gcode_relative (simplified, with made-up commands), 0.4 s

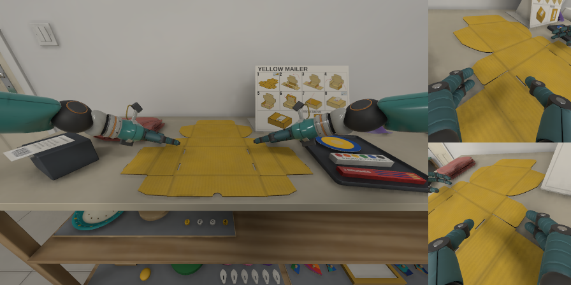R 636 -180 842, 55 66 -52, 66 -72 -22, 90, tips 0 -54 146, 12 53 147, -12 53 147. L 638 163 837, 55 -64 -53, -66 -73 18, 90, tips 0 54 146, 12 -53 147, -12 -53 147. Base. Head 0 28. Camera 199 0 1060, 88 0 -47, 0 -100 0

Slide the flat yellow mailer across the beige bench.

T1 G91 G1 X0.4 Y-1.6 Z-6.5 A0.0 B0.0 C0.0 S89.8
T2 G91 G1 X0.1 Y0.0 Z-6.7 A0.0 B0.0 C0.0 S90.1
